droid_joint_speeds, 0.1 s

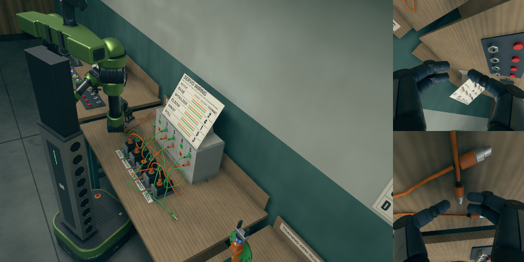R joints -47 5 80 -34 -64 -100, 435 98 30, 2 19 -98, -94 34 4, 28, tips 0 -23 130, 12 22 131, -12 22 131. L joints 5 -18 132 -34 -97 -51, 441 321 230, 66 10 -74, -52 77 -36, 30, tips 0 24 129, 12 -23 131, -12 -23 131. Torso joints 763. Base. Camera -805 -1293 1359, 69 42 -59, 59 -80 11

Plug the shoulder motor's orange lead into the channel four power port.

[-0.06, 0.08, -0.17, -0.11, -0.21, 0.05, 0.78, 0.000, 0.000, 0.000, 0.000, 0.000, 0.000, 0.000, 0.000, 0.000, 0.00, 0.00, 0.00, 0.00, 0.00, 0.00, 0.76, 0.000, 0.000, 0.000, 0.000, 0.000, 0.000, 0.000, 0.000, 0.000, 0.000, 0.000, 0.000, 0.00]
